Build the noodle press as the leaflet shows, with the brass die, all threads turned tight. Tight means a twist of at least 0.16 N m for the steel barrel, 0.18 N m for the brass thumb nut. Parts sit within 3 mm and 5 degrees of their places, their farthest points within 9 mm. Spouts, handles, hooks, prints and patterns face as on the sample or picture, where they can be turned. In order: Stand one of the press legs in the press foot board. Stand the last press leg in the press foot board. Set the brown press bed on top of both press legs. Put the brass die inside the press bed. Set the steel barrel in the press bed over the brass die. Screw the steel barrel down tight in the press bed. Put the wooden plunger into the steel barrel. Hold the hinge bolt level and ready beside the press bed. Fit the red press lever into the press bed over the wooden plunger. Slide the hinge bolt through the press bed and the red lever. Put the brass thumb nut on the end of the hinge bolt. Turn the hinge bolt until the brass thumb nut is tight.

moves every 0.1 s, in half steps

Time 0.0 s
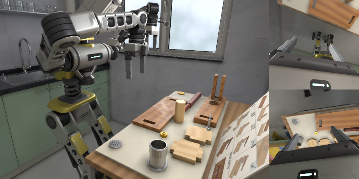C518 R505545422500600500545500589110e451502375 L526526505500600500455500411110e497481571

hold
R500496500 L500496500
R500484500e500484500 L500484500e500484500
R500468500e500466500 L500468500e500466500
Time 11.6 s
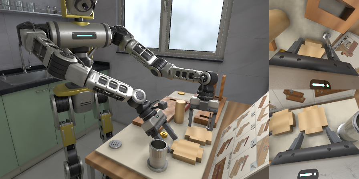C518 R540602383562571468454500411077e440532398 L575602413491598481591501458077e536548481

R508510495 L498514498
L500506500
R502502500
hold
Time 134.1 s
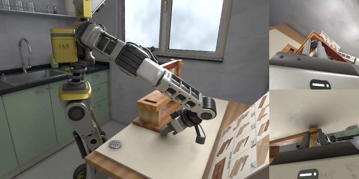C518 R534600404448571547434502425028e501523381 L553542489584501446452456424023e477532584

R512464505517484483500
R519474508530472470500
R525488512537460457500
R529496512540456449500
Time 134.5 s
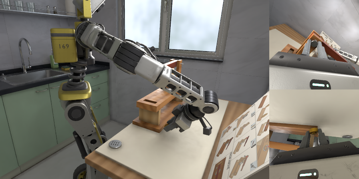C518 R538595406455573552458535416028e500521379 L553542489584501446452456424023e477532584

R531498512540454447500
R531498510538454445500
R529498512536454445500
R529498510533452442500
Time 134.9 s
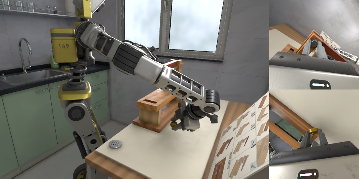C518 R545595409466573559509565424028e499522379 L553542489584501446452456424023e477532584

R529498512531452440500
R531496512529452440500
R531498510527452440500
R531498512525452438500
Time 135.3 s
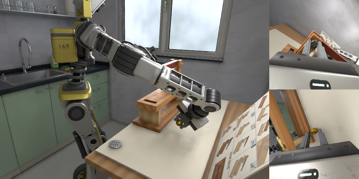C518 R552594411478574564562561451028e499523379 L553542489584501446452456424023e477532584

R531498512523454436500
R529496512521454435500
R529496510517454435500
R529498510515454435500e502498500
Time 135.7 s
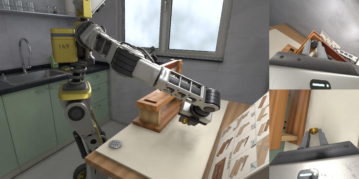C518 R558593414490572569595526486028e498524378 L553542489584501446452456424023e477532584

R527502510513456441500e502502504
R522512506507470458500
R510522505504486478500
R504516500501496490500
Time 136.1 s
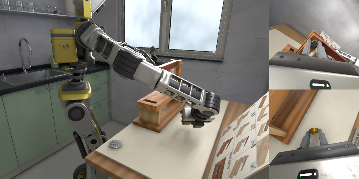C518 R562596415496570571600500505028e499526380 L553542489584501446452456424023e477532584

hold
R500500500
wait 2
R500504500
R500508500500498500500
